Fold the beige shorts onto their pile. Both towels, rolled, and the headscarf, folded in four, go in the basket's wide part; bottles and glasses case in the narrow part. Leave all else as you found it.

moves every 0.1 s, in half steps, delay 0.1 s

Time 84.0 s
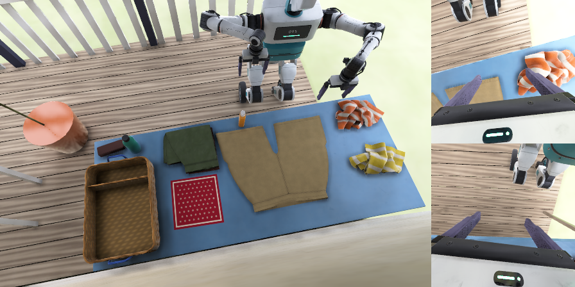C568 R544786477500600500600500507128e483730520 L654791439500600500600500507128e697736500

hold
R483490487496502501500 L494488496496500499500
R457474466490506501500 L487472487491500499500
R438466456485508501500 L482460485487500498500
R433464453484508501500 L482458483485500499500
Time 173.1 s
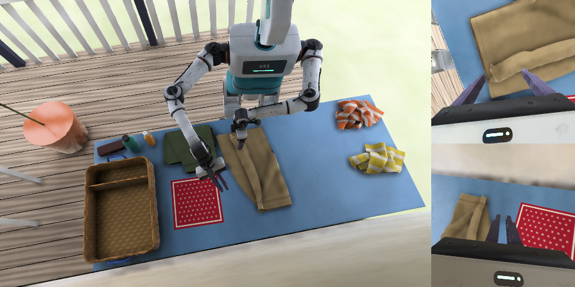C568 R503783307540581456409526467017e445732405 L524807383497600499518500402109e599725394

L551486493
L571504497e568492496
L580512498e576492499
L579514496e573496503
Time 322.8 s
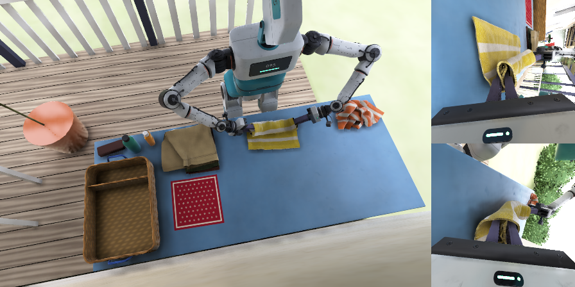C568 R552814401586549515549413510016e440731402 L596815408414549485451413492009e689743472

R461496492e474496530
R461496492e470502536
R461498492501500502503e472502535
R464498493e476506534
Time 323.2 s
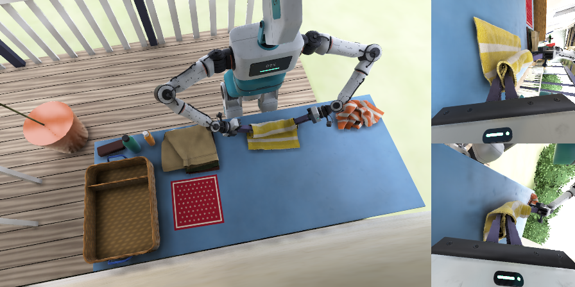C568 R544814399585550515549413509015e433731409 L597815408415550485451413492009e689743473

R466494495e474506536
R466484495e476504540
R466478495500498500497e474502543
R468474494e472506548
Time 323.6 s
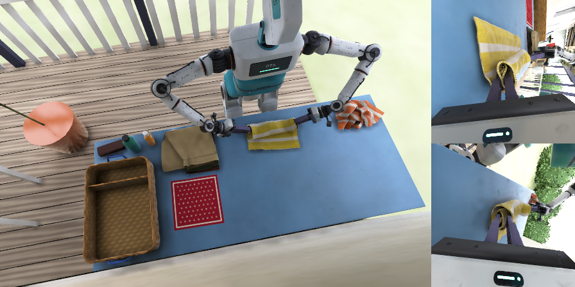C568 R537811398585550515549413509018e427732418 L597815408415550485451413492009e689743473

R471476495e476510546
R480486498 L500500500500498500500
hold
hold
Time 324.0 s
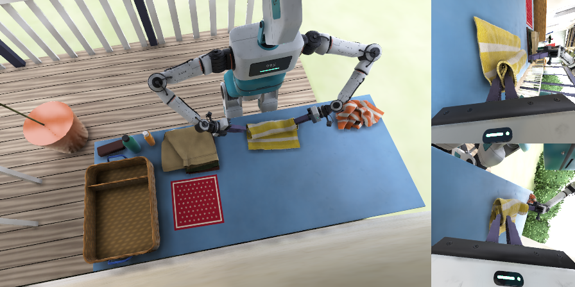C568 R532807397585550515549413510015e424733425 L597815408415550484451413492009e689743473

hold
R500500500500500500503
hold
hold
R502500499464480493540e496512508 Le500498500
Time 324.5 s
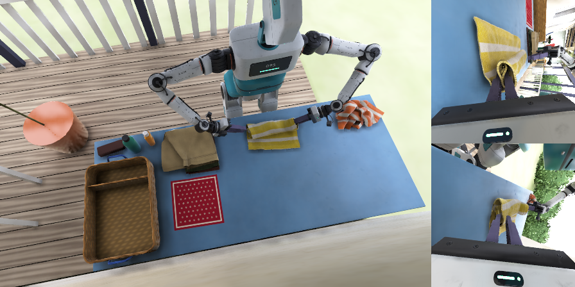C568 R532807397585550516549413509018e424733425 L597815408415550484451413492009e689743473

R502500499425458485540e494522515 Le500496500
R498500501412448484540
R498500501413448485540e497514510 Le498498501
R500500500413448485540
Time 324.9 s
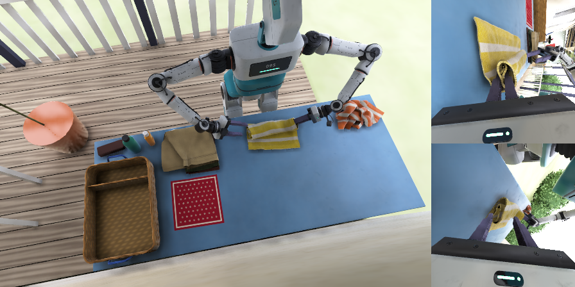C568 R532807397585550515529430565059e423737427 L597815408415550484451413492009e689743473

R500500500413450485540
R501500497412450484500
R500500500412448484500
R500500500413448485500
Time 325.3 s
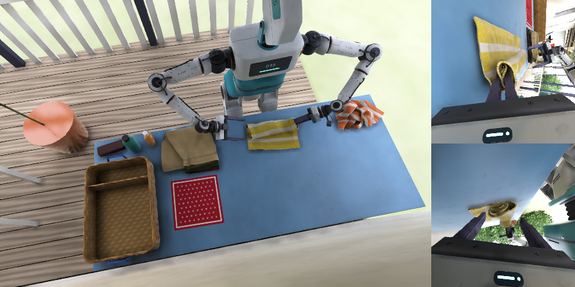C568 R532807397585550515491486599109e423738428 L597815408415550484451413492009e689743473

R500500500413448485500
R500500500412448484500
R500500500412450484500
R500500500413450485500
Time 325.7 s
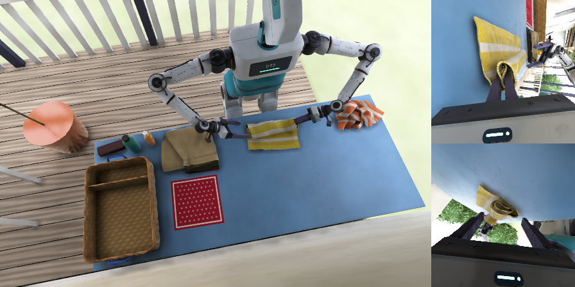C568 R532807397585550515457550575109e423738428 L597815408415550484451413492009e689743473

R500500500413448485500
R500500500412448484500
R500500500412448484500
R500500500413450485500
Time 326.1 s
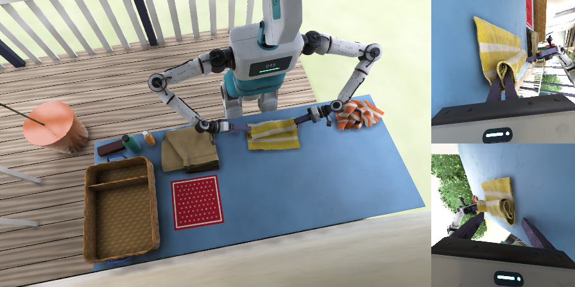C568 R532807397585550515449585507109e423739428 L597815408415550484451413492009e689743473

R500500500413450485500
R500500500412448484500
R500500500412448484500
R500500500413448485500
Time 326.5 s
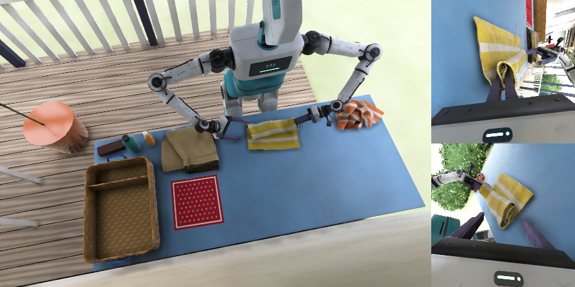C568 R532807397585550515470570436109e422739429 L597815408415550484451413492009e689743473

R500500500413448485500
R500500500412448484500e499496496
R501500502419452485500
R500500500449470492500
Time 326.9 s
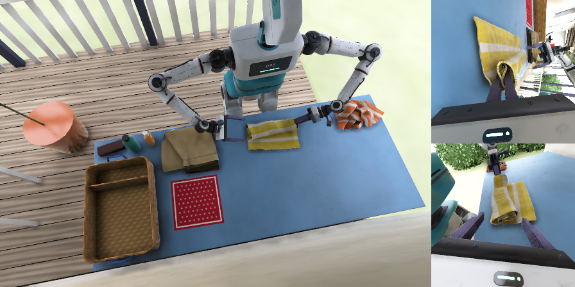C568 R532807397585550515509515401109e423739429 L597815408415550484451413492009e689743473

R500502500482490498500
R500500500
hold
R502498499503502501519
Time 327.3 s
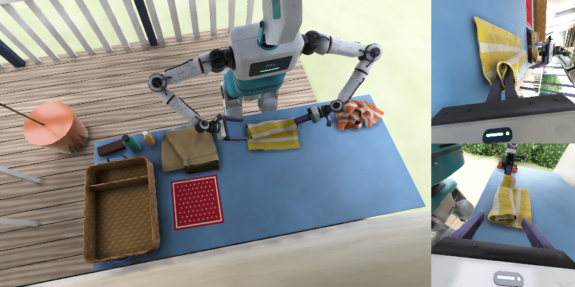C568 R532807397585550515518499402109e423739429 L597815408415550484451413492009e689743473

R512488492505508509500
R522478484510514518500
R526474483513518521500
R526472483514520523500
